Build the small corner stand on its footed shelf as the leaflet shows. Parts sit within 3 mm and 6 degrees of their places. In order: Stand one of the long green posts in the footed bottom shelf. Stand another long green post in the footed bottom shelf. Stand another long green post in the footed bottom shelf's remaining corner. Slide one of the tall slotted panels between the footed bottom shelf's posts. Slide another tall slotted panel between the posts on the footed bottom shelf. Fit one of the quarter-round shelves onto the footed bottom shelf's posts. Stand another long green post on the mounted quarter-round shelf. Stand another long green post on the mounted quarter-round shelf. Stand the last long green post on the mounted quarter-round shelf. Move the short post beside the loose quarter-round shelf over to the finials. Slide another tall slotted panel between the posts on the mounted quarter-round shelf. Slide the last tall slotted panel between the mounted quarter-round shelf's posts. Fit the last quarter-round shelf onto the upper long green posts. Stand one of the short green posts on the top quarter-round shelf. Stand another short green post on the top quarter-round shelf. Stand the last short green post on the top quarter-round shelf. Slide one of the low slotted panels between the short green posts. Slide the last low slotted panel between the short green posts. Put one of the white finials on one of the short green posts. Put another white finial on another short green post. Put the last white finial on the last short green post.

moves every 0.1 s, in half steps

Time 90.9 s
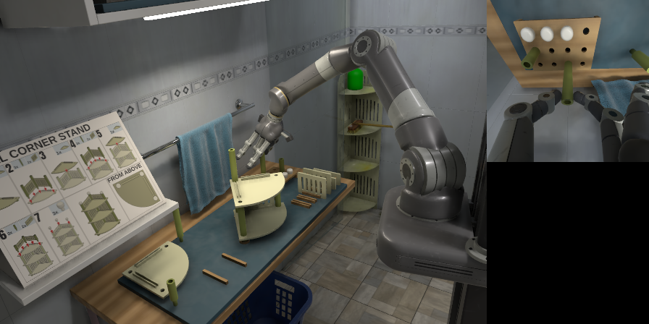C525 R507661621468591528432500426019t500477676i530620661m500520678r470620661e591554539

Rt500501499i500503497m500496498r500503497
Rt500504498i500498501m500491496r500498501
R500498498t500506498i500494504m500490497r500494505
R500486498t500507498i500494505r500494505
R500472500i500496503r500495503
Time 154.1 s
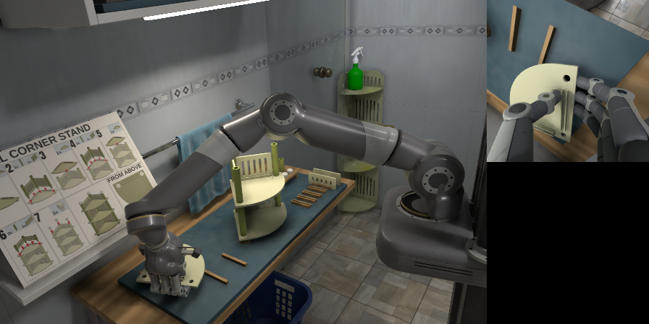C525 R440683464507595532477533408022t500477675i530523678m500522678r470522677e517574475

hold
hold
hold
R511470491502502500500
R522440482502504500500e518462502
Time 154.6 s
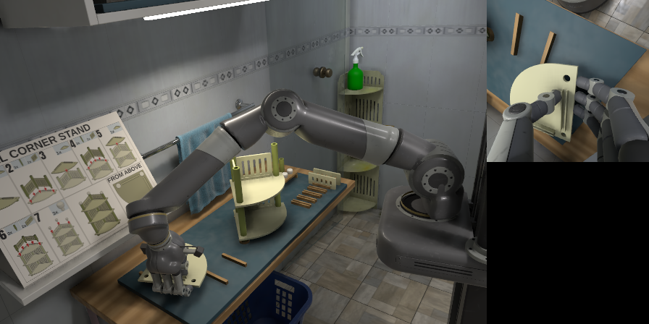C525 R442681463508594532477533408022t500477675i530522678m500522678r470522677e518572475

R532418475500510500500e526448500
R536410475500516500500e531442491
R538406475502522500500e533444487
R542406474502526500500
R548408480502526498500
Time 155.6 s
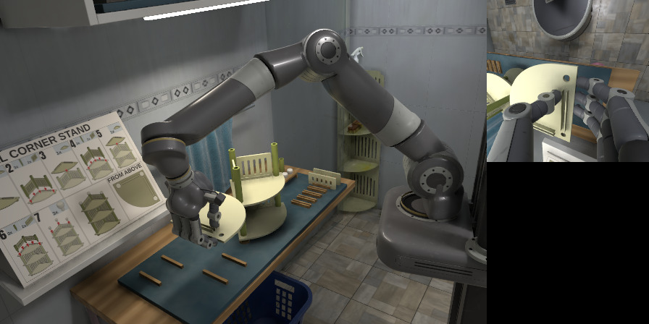C525 R469635454519595526442532425022t500477675i530522678m500522678r470522677e542540474

R589452528502526498500
R588458538502526498500
R581460553502528498500
R568460568502528498500
R546460582500528498500
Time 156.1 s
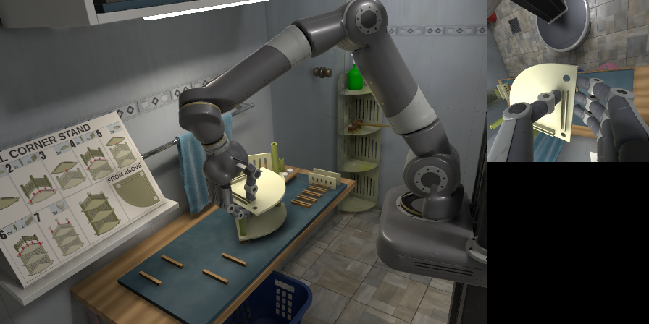C525 R492623466525594522425533442022t500477675i530522678m500522678r470522677e564526477

R524462594500528498500
R503466600502526496500
R487470602502526498500
R477474600502526498500
R473476601502526498500
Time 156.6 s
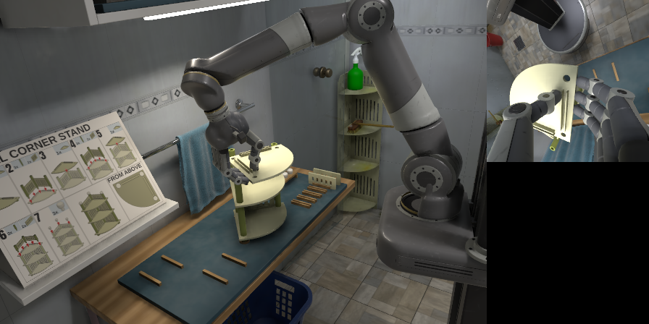C525 R493615490529594515414533460022t500477675i530522678m500522678r470522677e568525483

R469478599502526498500
R467480599502526500500e462532546
R469486599502524500500
R471496599502520500500
R475516583504514500500
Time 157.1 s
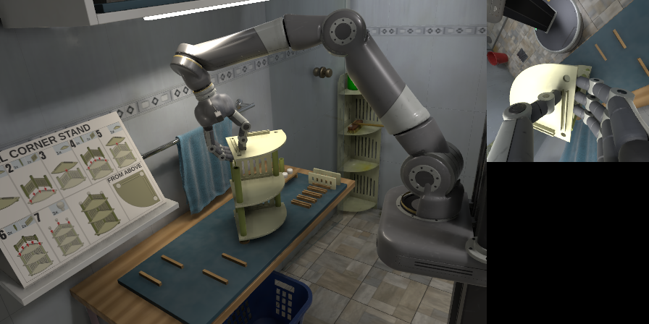C525 R484610520533594506407533484022t500477675i530522678m500522678r470522677e557534495

R481532560504508500500
R489528533
R497514510
R500504498
R500500498500500500500
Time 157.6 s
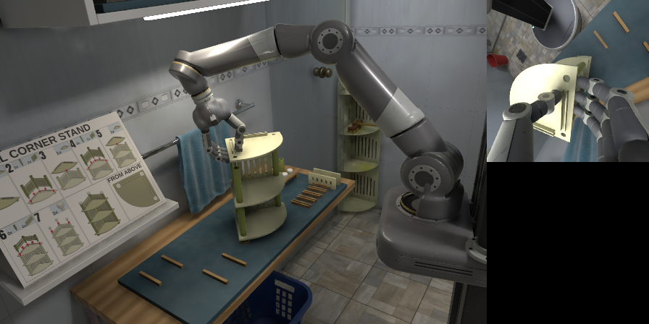C525 R481616528533594506407534487022t500477675i530522678m500522678r470522677e553539499

hold
hold
hold
hold
hold
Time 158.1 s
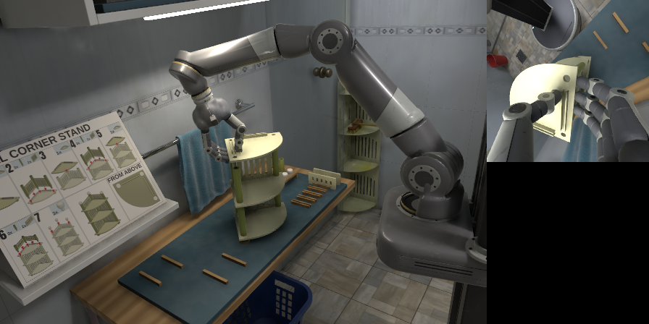C525 R481616528533594506407533487022t500477675i530522678m500522678r470522677e553539499

R500510498
R500520498502500498500
R500524500
R500520500
R502516500
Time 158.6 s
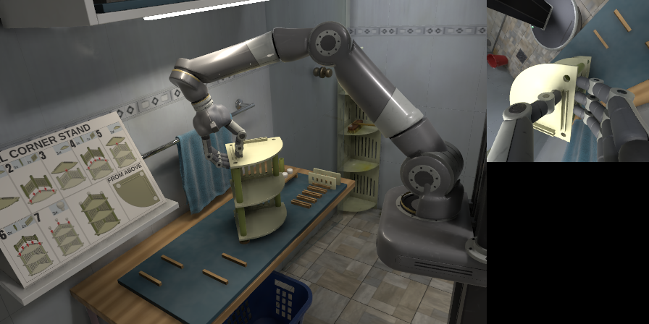C525 R481621528534594506407534488022t500477675i530522678m500522678r470522677e552540499

R502514500
R500512500
R500508500
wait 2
R500500500500500500500t500509497i500495499m500495499r500495499
Rt500499500i500499500m500499500r500499500
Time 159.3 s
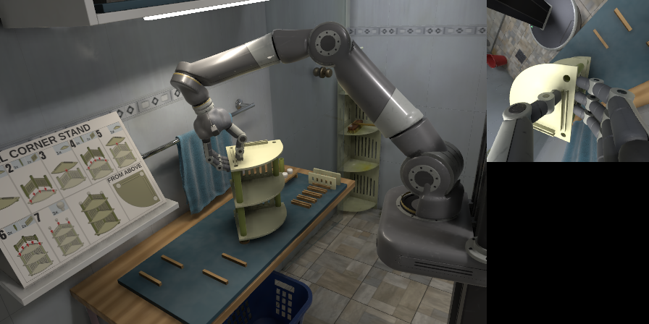C525 R481623528533594506407534488023t500476675i530523678m500522678r470522678e552540500

Rt500498500i500502500m500501500r500501500
Rt500498500i500503500m500503500r500503500
Rt500497500i500504500m500504500r500504500
Rt500495500i500505500m500506500r500506500
hold
hold
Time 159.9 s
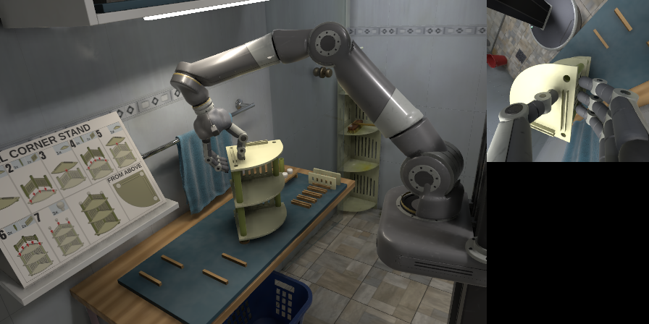C525 R481623528534594506407534488036t500469676i530529678m500529678r470529678e552540500

hold
Rt500499500i500501500r500501500
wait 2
R500482500
R500464500
R500458498
R500462500
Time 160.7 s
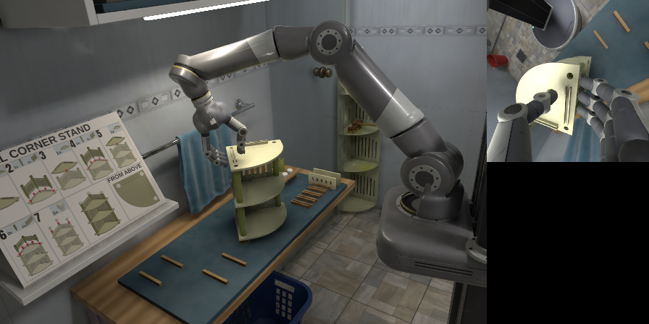C525 R481617528533594506407534487037t500469676i530529678m500529678r470529678e553539499

R500478502500500500500
hold
R502500500
hold
Rt500499500i500501500m500501500r500501500
Rt500491504i500515504m500509503r500515504
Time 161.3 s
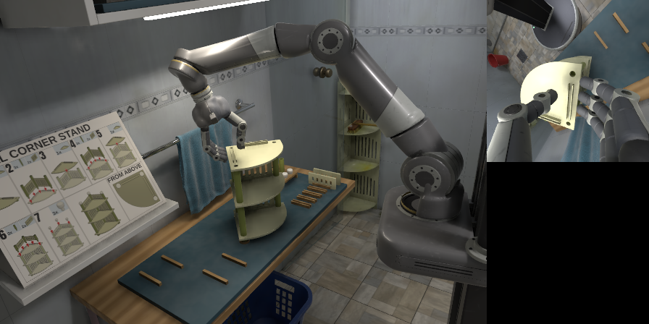C525 R481614528533594506407534487038t500468676i530530678m500530678r470530678e553539498

Rt500472506i500544504m500528505r500544504
Rt500451504i500568495m500545503r500568495
Rt500451498i500569482m500546498r500570482
Rt500462494i500546481m500534495
Rm500520495r500521488
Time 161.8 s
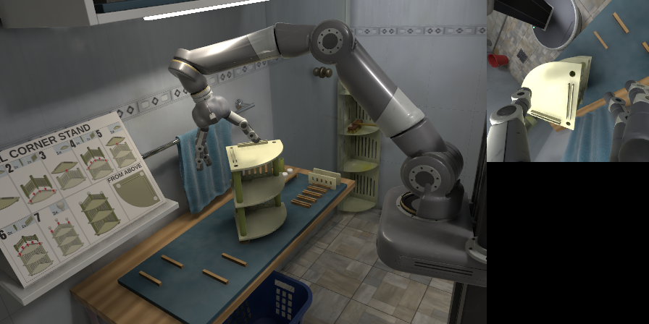C525 R481614528533594506407534487146t500414678i530611667m500584680r470611667e553539498

Ri500513491r500515489
Rt500494498i500509493m500504499r500511491
R500498500t500501499i500509493m500496500r500509493
R503484506t500511499m500488500
R507470513500498500500m500488500
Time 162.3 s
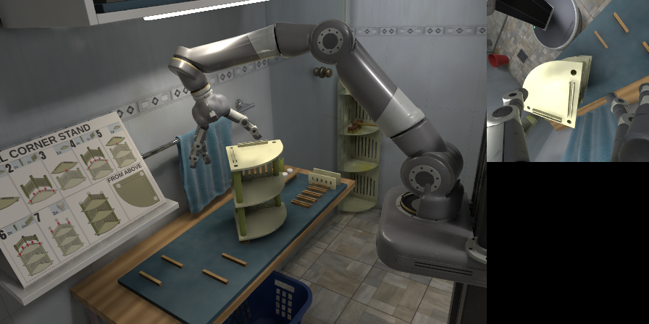C525 R482612529533594507407534487143t500415676i530624657m500581679r470625657e553539498

R515468529502496502500t500511499m500489499
R522472546504494504500t500508500m500489500
R527480558505492506500t500507500m500489500
R529490560505488506500t500506500m500488500e535486515
R529496560505488506500t500507500m500489500
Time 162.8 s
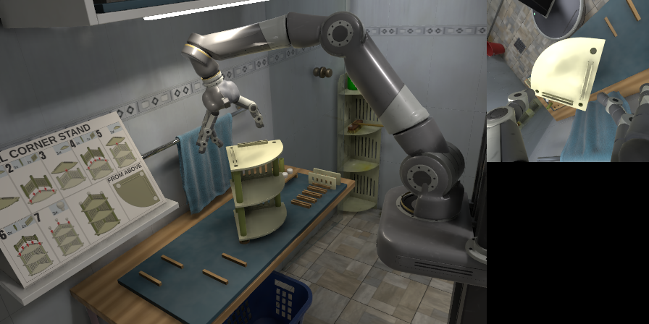C525 R487607541529595512407531482117t500426676i530624657m500566678r470625657e560535500

R529500560507488507500t500507500m500488500
R529504560507486507500t500508500m500488500
R529504560507486507500t500509500m500488500
R530506562505486508500t500509500m500488500
R531506559505486510500t500509500m500488500
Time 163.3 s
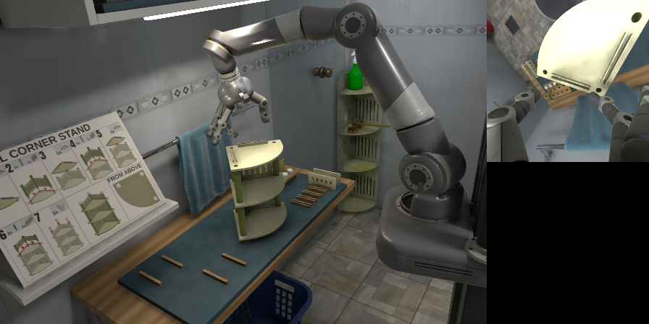C525 R496608560520596520408525470086t500438676i530624657m500547678r470625657e569531501

R531506559507488509500t500509500m500488500
R530506562507488509500t500510500m500488500
R530508562505486508500t500510500m500488500
R532506561505486508500t500510500m500489500
R531506559505486510500t500511500m500495500
